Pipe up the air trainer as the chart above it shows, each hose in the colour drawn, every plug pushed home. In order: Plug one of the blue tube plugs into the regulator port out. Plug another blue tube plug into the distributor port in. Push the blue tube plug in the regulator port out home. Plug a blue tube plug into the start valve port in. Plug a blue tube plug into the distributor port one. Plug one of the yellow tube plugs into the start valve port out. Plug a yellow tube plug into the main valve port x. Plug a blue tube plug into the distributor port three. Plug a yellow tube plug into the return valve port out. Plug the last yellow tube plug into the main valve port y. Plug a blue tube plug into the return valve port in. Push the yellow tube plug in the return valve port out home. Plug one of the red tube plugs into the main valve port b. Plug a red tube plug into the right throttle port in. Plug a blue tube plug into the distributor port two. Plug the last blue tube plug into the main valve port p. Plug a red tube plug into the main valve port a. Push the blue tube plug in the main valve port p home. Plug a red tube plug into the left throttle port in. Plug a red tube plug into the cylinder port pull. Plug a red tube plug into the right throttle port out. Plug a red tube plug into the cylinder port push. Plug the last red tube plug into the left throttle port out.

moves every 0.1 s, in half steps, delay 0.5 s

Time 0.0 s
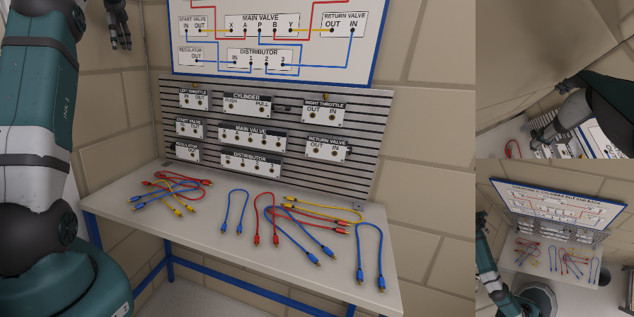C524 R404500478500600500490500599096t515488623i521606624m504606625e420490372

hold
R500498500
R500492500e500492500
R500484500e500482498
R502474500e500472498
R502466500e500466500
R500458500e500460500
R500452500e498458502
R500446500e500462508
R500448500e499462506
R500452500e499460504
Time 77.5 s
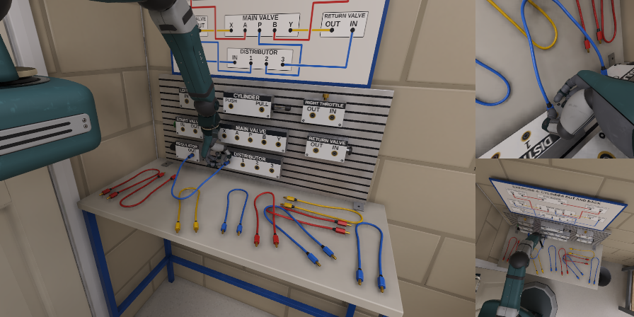C524 R488596463568571517427564524009t518529606i518565608m507543572e455468402

hold
hold
hold
R475464507508500498500
R447432521516502499500
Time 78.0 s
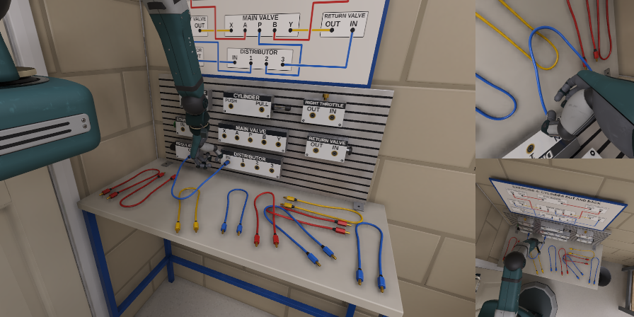C524 R482594454568571518427564523012t517527606i518567608m506543574e453460401

R432432546516502501500
R430458569513500504500
R431476585509500504500
R432484587505500505500
R438500578505500505500
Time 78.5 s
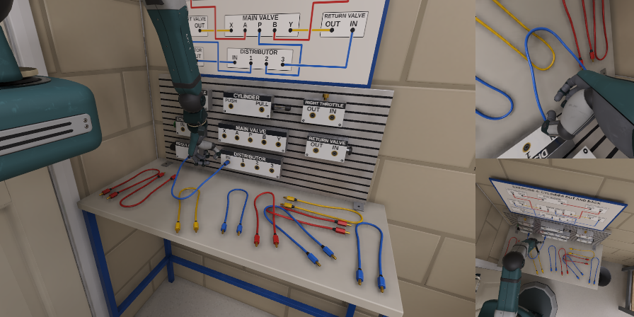C524 R477587457568570522427563527012t517527606i518567608m506543574e449454400

R447520564505500505500
R469546537
R486560513
R496546501
hold
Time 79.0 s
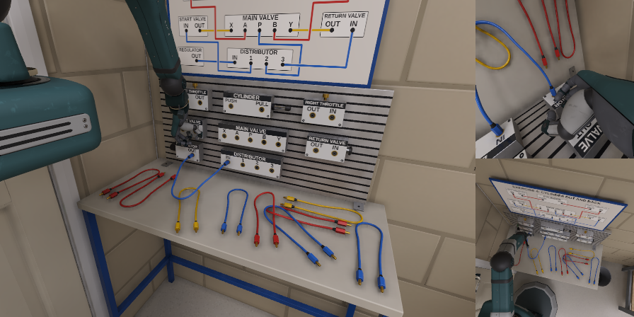C524 R461580475566571527425558531012t517527606i518567608m506543574e440454402

hold
hold
R498520498t500501500i500499500
R498540498
R500542502t500503499i500497499m500500499
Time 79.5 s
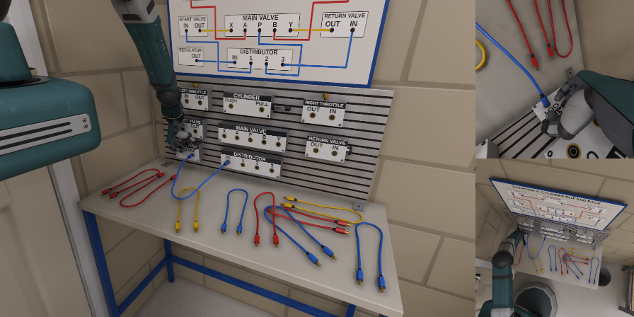C524 R455591482565571528424556532012t517527606i518567608m506543574e436466406

R503532504t501500500i500499500m501500500
R507522503t500503499i500497499m500500499
R509516502t500499500i500500501m500501501
R507508503500502500500
Rt500499501
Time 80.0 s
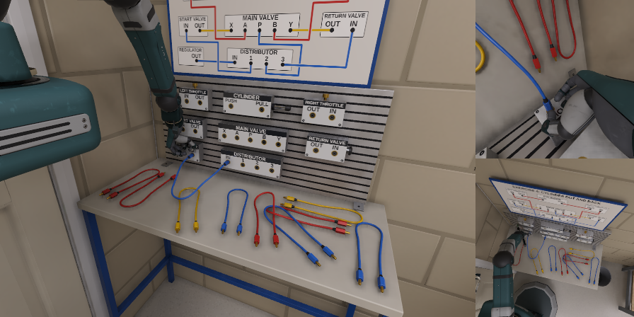C524 R455596482564571528424556532011t517529606i518566608m506543574e436472407

hold
Rt500504500i500494499
Rt500505500
hold
Rt500498500i500495500
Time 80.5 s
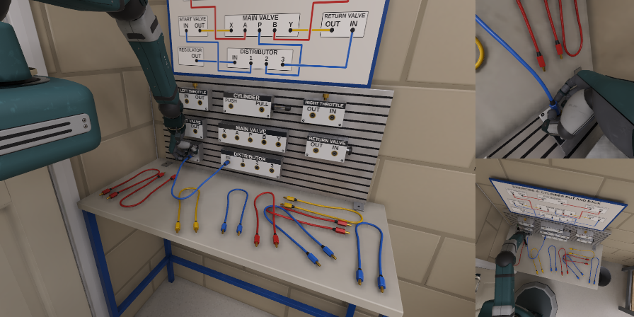C524 R457600482565571527424556533010t517529606i518565608m506544574e437476408

Ri500495500
Rt500501498i500497498
Rt501511495i502491494m500500497
Rt502519491i503486490
Rt503520490i504484489m500500497
R500500500t503520490i504482489m500500497
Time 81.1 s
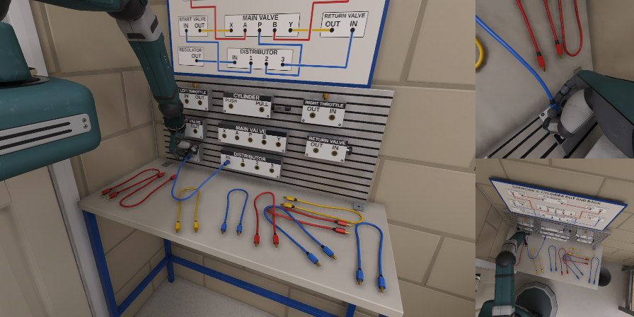C524 R457600482565571527424556533005t517531607i518559608m506544574e437476408

Rm500500497
Ri504481488m500500497
Rt502519489m500500497
hold
Rm500500497
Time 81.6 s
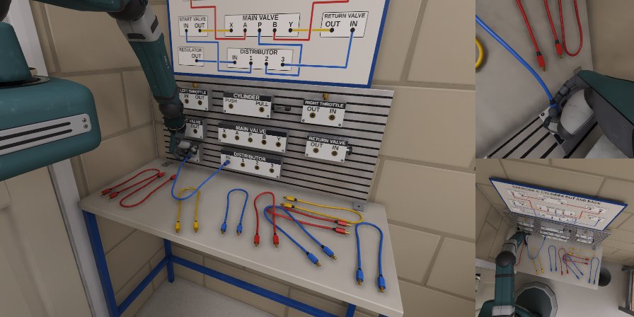C524 R457600482565571527424556533002t518534605i519557607m506544572e437476408

R502500502
R503500505m500500497
R504500507
R504500509
R507500513i504481486m500501499
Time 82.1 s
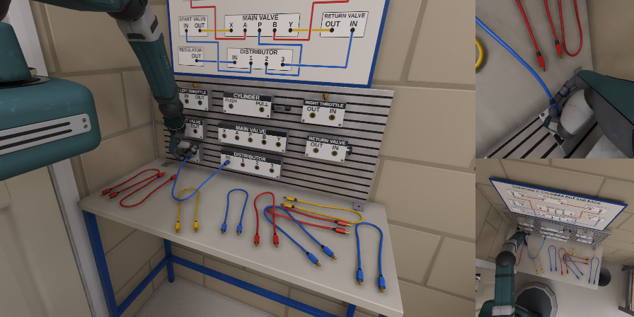C524 R457600482565571527424556533001t518534606i519557608m506544567e437476408

R507500515
R507498517
R508498519t501518490i504482488
R508498519
hold
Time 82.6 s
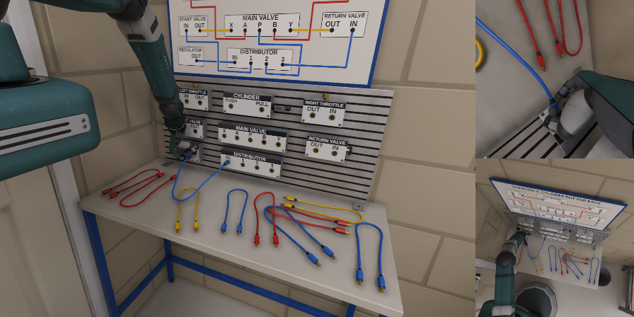C524 R457600483565571527424556533001t518534605i519557608m506544564e437477408

hold
R503498505
R498496498t501515493i503486492
R497498496t500505498i501495498
Rt501499500i500501500
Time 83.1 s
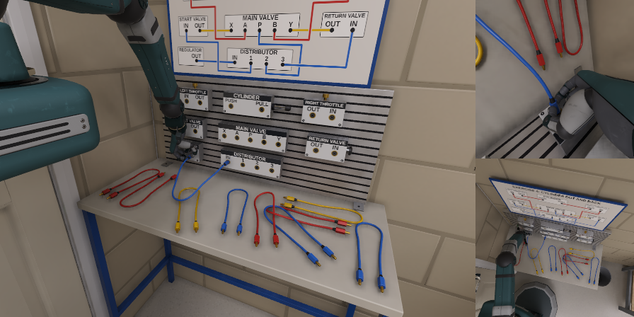C524 R457600483565571527424557532001t519534605i519557607m506545563e437477408

Rt501496501i500503499
R502500500500500500500t501494501i500504499
hold
Rt500498499i500504500m500500501
Rt499501499i499503500m500499505
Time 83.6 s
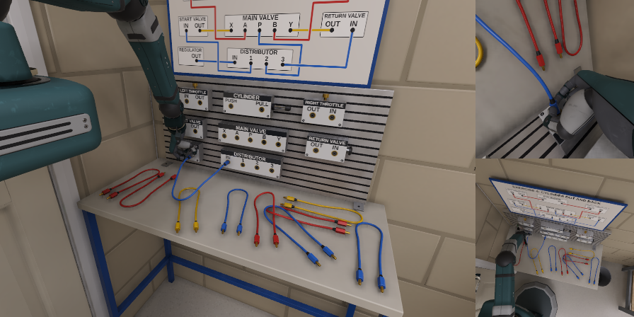C524 R457600483565571527424556533002t518534606i518558608m506545563e437476408

Rm500500506
Rt499501500m500500506
Rm500500506
Rm500499505
Rm500500502
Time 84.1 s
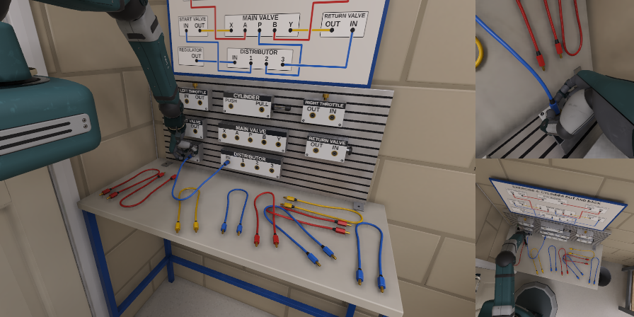C524 R457600483565571527424556533010t519529606i518563607m506545564e437476408

R498498500m500500502
R493486497500498500500t499499500
R487470495i500501500
R491454496
R498444498t500498500i500502500
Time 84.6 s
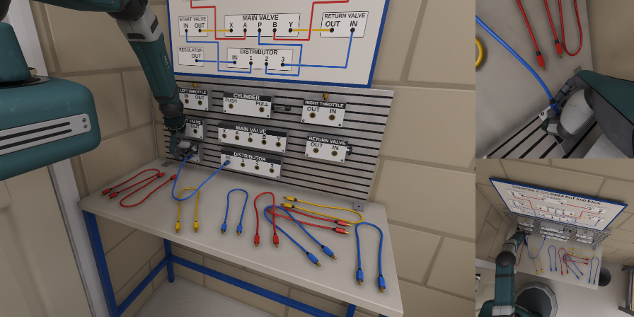C524 R457600483565571527424556533009t518530606i518565607m506544573e437476408

R502438500
R502442500
R502464500
hold
hold
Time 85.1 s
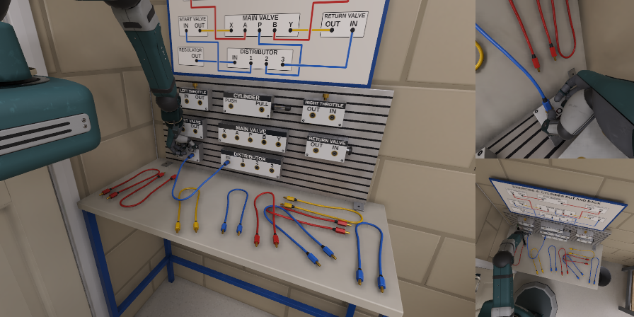C524 R455591482564571528424556532011t517528606i518566608m506544574e436467406

R500500500
R503498495500502500500
R516500470501514506500
R531500443504528509500
R539500429504536511500
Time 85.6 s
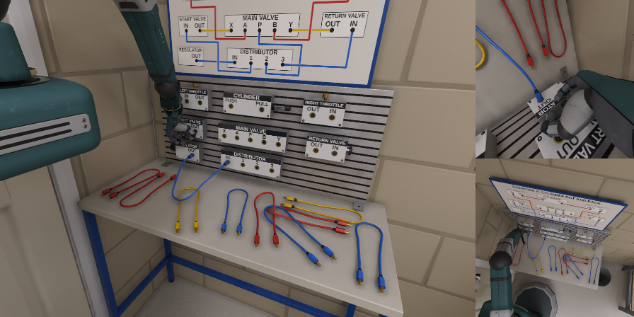C524 R455583482564571528424556532013t518527606i518567608m506544574e436461405

R539500429505538513500
R539502429503538514500
R539500431502538512500
R539500431504538511500
R541500431504538511500
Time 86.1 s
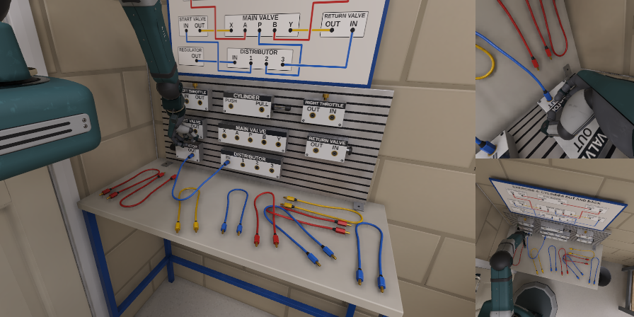C524 R460583472564574519427551546013t518527606i518567608m506544574e439455403

R539502431504538511500
R540500435504538511500
R540502433504538511500
R540500435506536509500
R538500435506536509500
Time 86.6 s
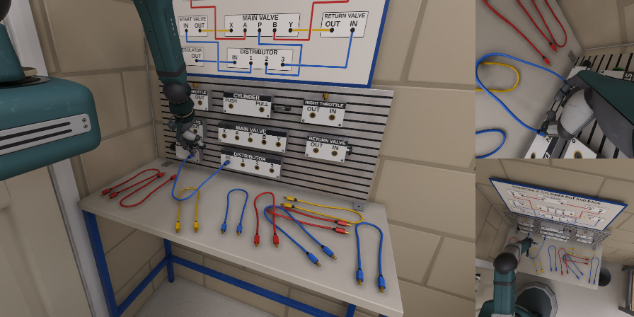C524 R469584455560580502441542568013t518527606i518567608m506544574e445450399

R538500435506538511500
R538502437506538511500
R539502439506538509500
R537502440506538509500
R535502442506538509500
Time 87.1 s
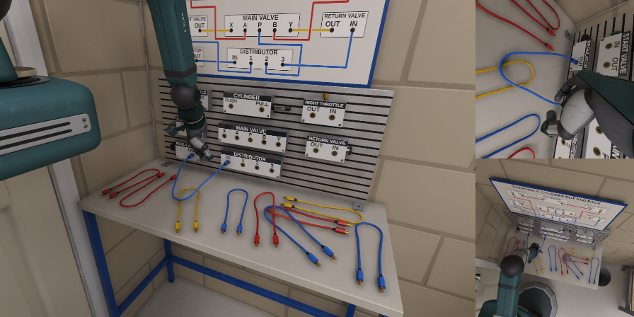C524 R479584436548586487466533588013t518527606i518567608m506544574e455444393

R531504449508536509500
R528506458510536508500
R525508462510536508500
R524508467510536510500
R522508469512536510500
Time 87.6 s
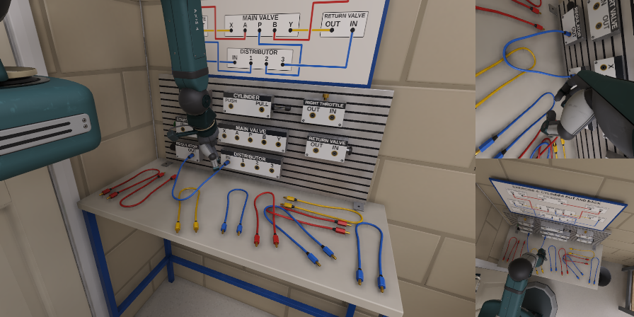C524 R486585421535591478493526596013t518527606i518567608m506544574e462443388

R521510471514536509500
R521510471514536507500
R519512474514536509500
R517512474514536509500
R517512474514534509500
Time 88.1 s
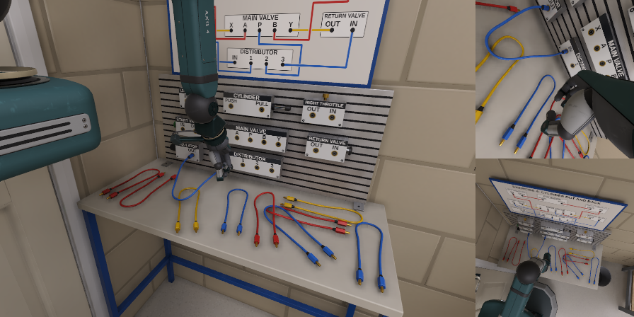C524 R492587410518596478526517595013t518527606i518567608m506544574e471444383

R520510476514534507500
R520510476516536507500
R517512474516536507500
R517514472516534509500
R515514475516534509500
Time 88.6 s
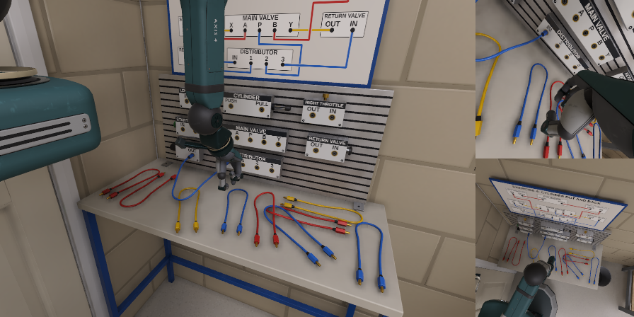C524 R496590404504599487555509583013t518527606i518567608m506544574e477447380

R515516475516534507500
R515526475516532507500
R514542477515530505500
R509558486509518504500
R505564493
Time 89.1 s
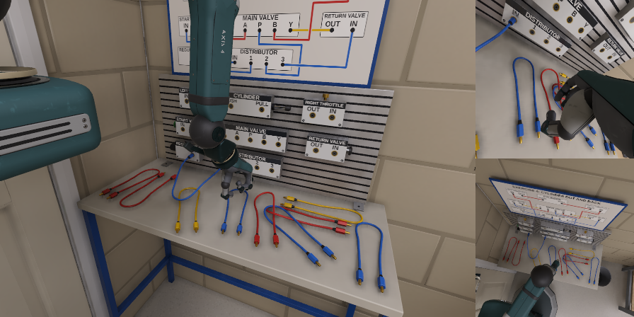C524 R500593398494600502578504562013t518527606i518567608m506544574e483452377

R502544498
hold
hold
R500500498
R500504500502502500500
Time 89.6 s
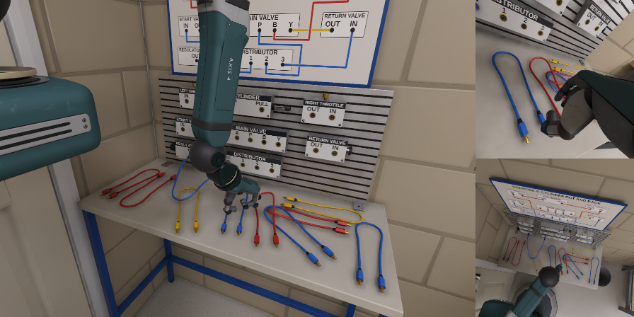C524 R502605395491599513589502546013t518527606i518567608m506544574e489465376

R500520498
R500538498504504501500
R500542498
R500534498502504502500
R500526498
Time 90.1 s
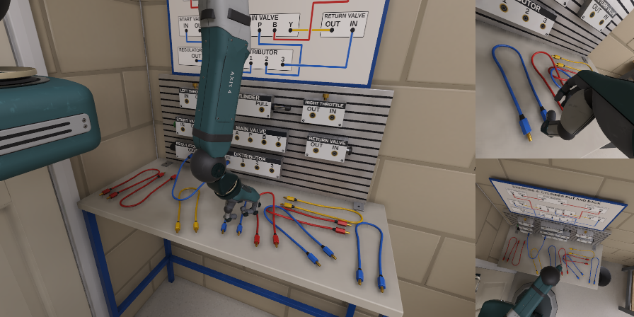C524 R503607394491599513589502546013t518527606i518567608m506544574e490467376

R500520498
hold
hold
R502500500
Rt500505500i500495500
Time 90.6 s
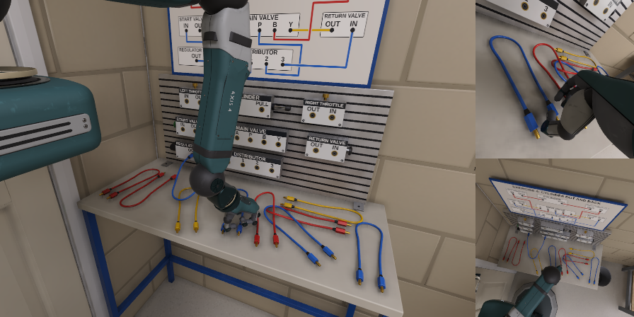C524 R502616394491598515590502543013t518527606i518567608m506544574e491476377

hold
hold
Ri501495500
Rt500501499i501496498
Rt501508496i502490494m500500497
Rt502516491i503485490
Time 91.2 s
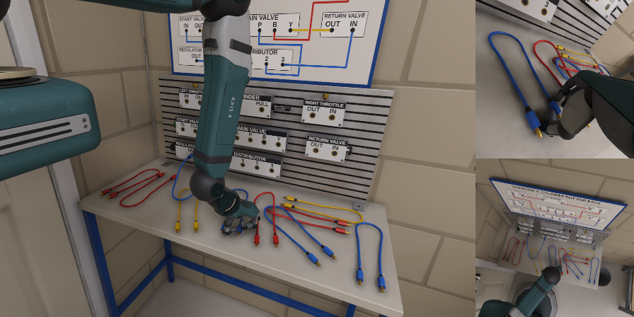C524 R503618394491598515590502543009t518530606i518564608m506544574e491478377

Rt502517491i503485491m500500497
Rt502518491i503484492m500500497
Rm500500497
Rt503518491m500500497
Ri503483490m500500497
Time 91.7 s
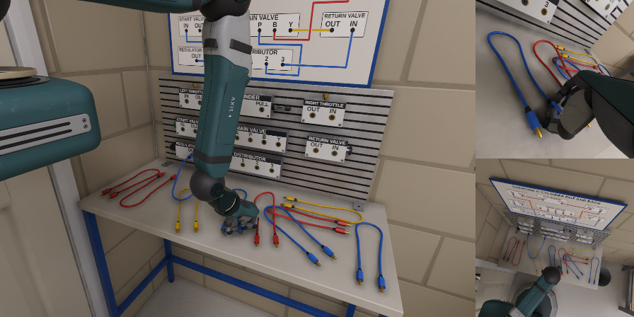C524 R503618394491598515590502543002t518534604i519558605m506544572e491478377

Rt503517490m500500497
R500502502495492497500
R500502502488480492500t504517489i503483489m500500497
R498502502483472487500
R498502502483468485500
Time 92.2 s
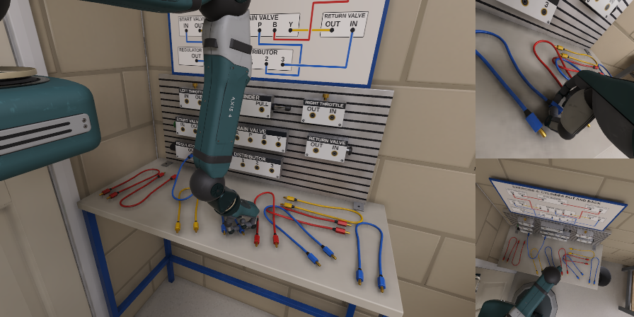C524 R503617394491598515590502543000t517536605i519558607m506544568e491478377

R498502502483468485500i503483490m500501498
R498502502483468485500
R498502500483466485500
R498502500482466483500
R500504500484468483500
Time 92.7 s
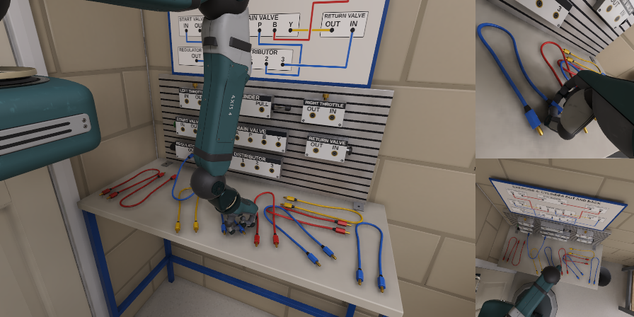C524 R503617394497600505582500558000t518535605i519557606m506544564e490477378

R500504500486468482500
R498502500486468480500
R498502500487468478500
R498504498487468478500
R498504498489470476500
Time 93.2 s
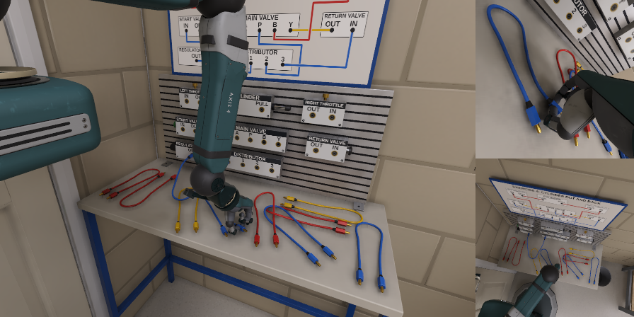C524 R503617394510599492564499577001t519536605i519558607m506545562e489477379

R498504498489470476500
R498504498491472473500
R498504498492472471500
R498506498492474471500
R498498498493478475500
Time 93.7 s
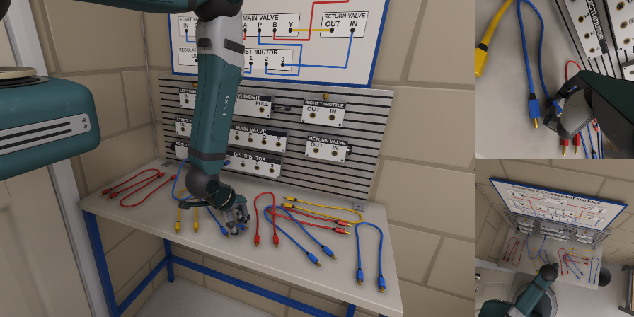C524 R504617394534593487538499593001t519536605i519558607m506545562e488479381

R500486498494484481500
R500460498492488489500
R500428500485488497500
R496406509482486502500
R489398518486486503500
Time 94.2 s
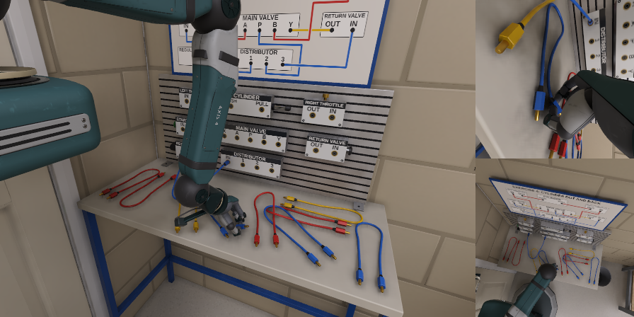C524 R504616394557582491516500599000t520536605i519558607m506545562e486484383

R485394525490486502500
R483394528492486502500
R481394528494488501500
R482394530494488501500
R482394530494486501500
